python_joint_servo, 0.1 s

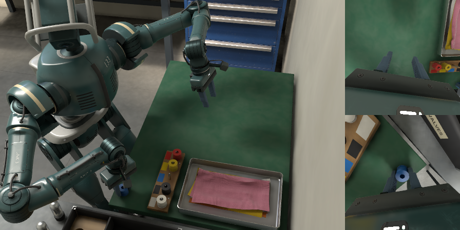R joints 79 48 -89 128 79 -89 90, 340 -153 19, 0 0 -100, -16 -99 0, 30. L joints 106 68 -92 127 -92 90 -111, 402 269 153, 26 4 -96, 18 -98 1, 54. Torso joints 327. Base. Camera 967 -572 1076, -47 53 -70, 78 62 -6
right.servo_j([1.377, 0.831, -1.560, 2.231, 1.383, -1.548, 1.566])
right.gripper.move(0.030)
left.servo_j([1.846, 1.181, -1.613, 2.218, -1.608, 1.577, -1.933])
left.gripper.move(0.054)
torso.move(0.327)
base.move(0.000, 0.000, 0.000)

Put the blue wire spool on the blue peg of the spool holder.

right.servo_j([1.394, 0.832, -1.543, 2.237, 1.411, -1.566, 1.569])
right.gripper.move(0.027)
